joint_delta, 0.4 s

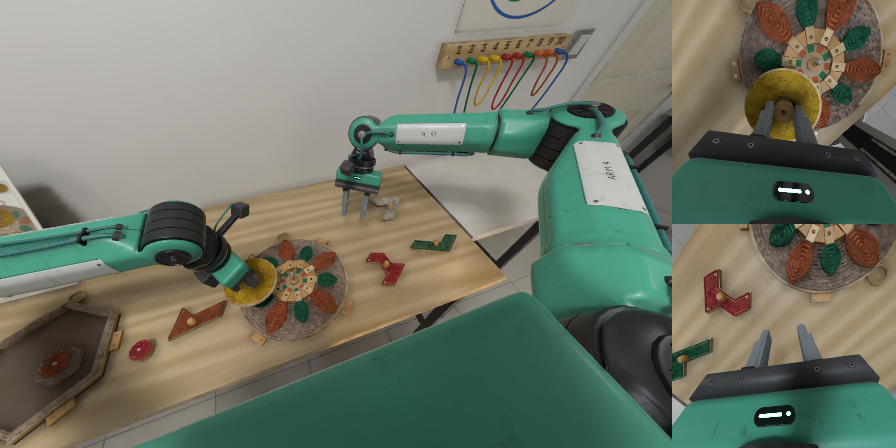R joints 98 49 -103 104 -67 82 -92, 520 -213 898, -28 21 -94, 59 81 0, 40. L joints 87 40 -91 133 79 -78 -144, 418 79 893, 12 -21 -97, -85 -52 0, 29. Torso joints 555. Base. Camera 129 -26 1343, 62 -22 -75, -33 -94 0

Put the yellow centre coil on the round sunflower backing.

L494478498518506507443494 B500500500
